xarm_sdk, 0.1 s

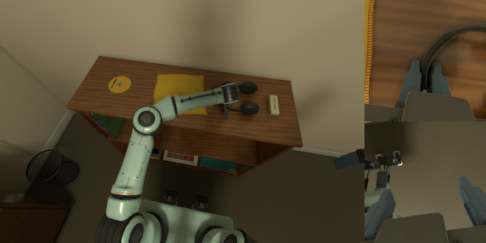R 201 -434 1107, 0 0 -100, 0 -100 0, 94. L 539 -87 902, 59 0 -81, 0 -100 0, 17. Camera 20 12 1534, 48 9 -87, 18 -98 0
right.set_servo_cartesian([201.5, -434.2, 1107.2, 180.0, 0.0, 0.0])
right.set_gripper_position(850)
left.set_servo_cartesian([539.0, -86.6, 901.7, 179.9, -36.1, 0.0])
left.set_gripper_position(150)

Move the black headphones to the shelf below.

right.set_servo_cartesian([201.5, -434.4, 1107.2, 180.0, 0.0, 0.0])
left.set_servo_cartesian([539.8, -86.2, 901.4, 180.1, -36.0, 0.0])
left.set_gripper_position(90)
